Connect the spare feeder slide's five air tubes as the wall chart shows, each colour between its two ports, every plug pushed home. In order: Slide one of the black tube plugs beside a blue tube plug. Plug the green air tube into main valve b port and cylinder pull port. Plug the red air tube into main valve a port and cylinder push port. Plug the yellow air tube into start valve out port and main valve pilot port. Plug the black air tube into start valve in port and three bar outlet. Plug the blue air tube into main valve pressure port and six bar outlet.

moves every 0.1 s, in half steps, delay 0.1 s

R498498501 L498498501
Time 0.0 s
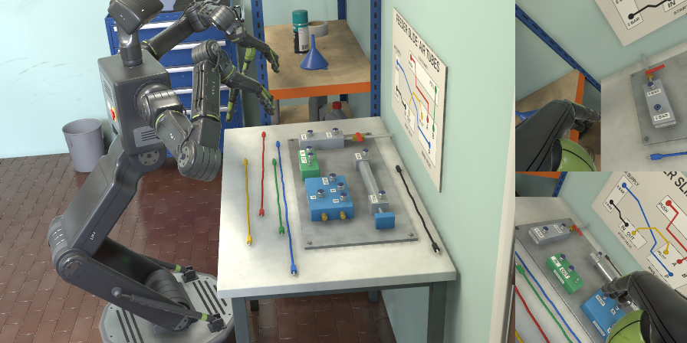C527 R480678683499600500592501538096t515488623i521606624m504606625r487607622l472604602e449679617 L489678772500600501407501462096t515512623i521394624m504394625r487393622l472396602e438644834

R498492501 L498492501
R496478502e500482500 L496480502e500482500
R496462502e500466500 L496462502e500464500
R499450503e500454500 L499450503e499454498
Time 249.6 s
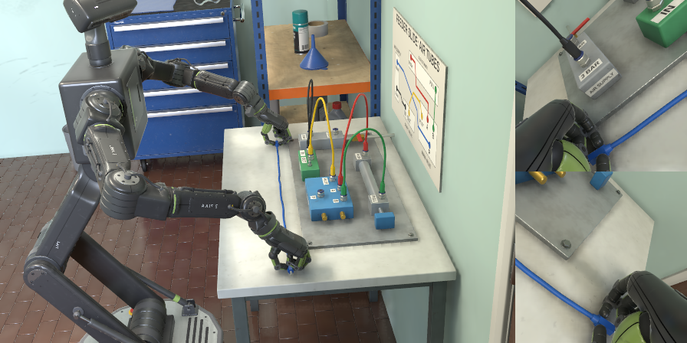C527 R500748589492600495599509505002t518534606i519558607m506545563r490541557l478542552e413672565 L499745772497600504400497501002t518466606i518443608m506456563r490459557l478459552e413688815

R498496501467498499500 L493496499535500500500
R499496503463498496500 L493496499538502501500
R499496503463498496500 L495498498538502501500
R499498503463498496500e523506512 L497498499536502502500
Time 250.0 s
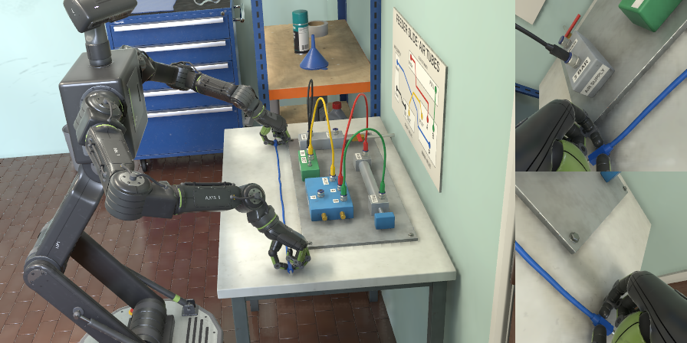C527 R500747588493596472599509505002t518534606i519558607m506545562r490543556l478542551e415673567 L498745773497596527400497501002t518466606i518443608m506455562r490458556l478458551e417691812

R498498501463498496500 L497500499536502502500
R498498501462498497500 L497500499538502503500
R496500502462498497500 L496502500538502503500
R496500502462496499500 L497502499538502501500e530510474
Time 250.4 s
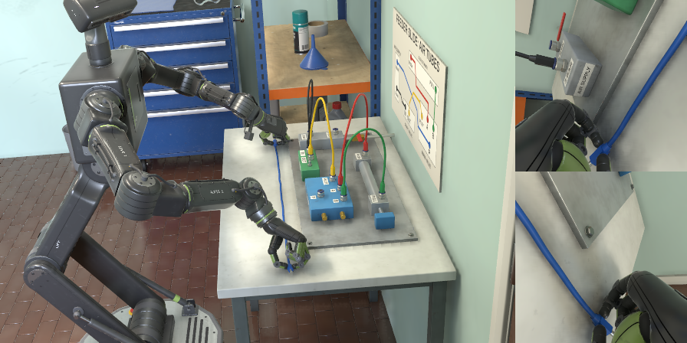C527 R500747588496585447600508505003t518534606i519558607m506545562r490543556l478542551e420676570 L498744773497585553400495501002t518466606i518442608m506455562r490458556l478458551e423694806

R498500501464496498500 L497502499536502502500
R498500501468498497500 L496500502532502503500
R497500499472500497500 L496500502527502501500
R497502499478500499500 L498500501520502502500
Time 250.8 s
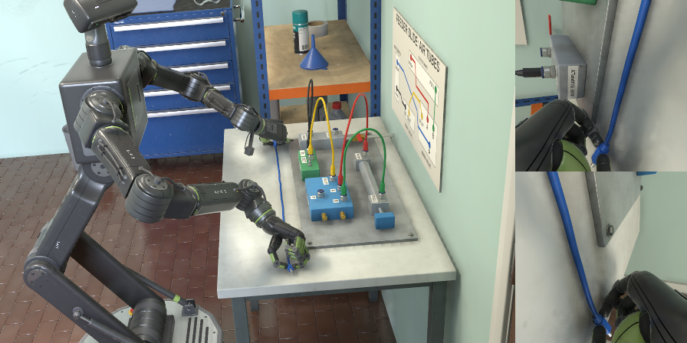C527 R501746587499568427600507505003t518534606i519558607m506545562r490543556l478542551e425680573 L497744774497568573400494501003t518466606i518442608m506455562r490458556l478458551e429697800

R497500499487498499500 L496502502513500501500
L497500503506500499500
R498498501498500501500
R498498501
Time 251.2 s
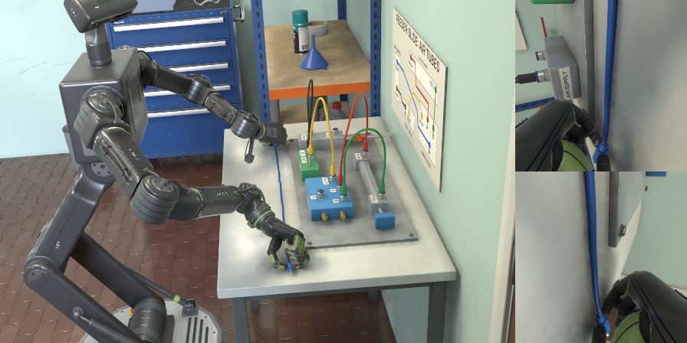C527 R501746587500560420600507506003t518534606i519558607m506545562r490543556l478542551e427682575 L497744774497560580400493501003t518467606i518442608m506455562r490458556l478458551e431698798

hold
hold
hold
hold
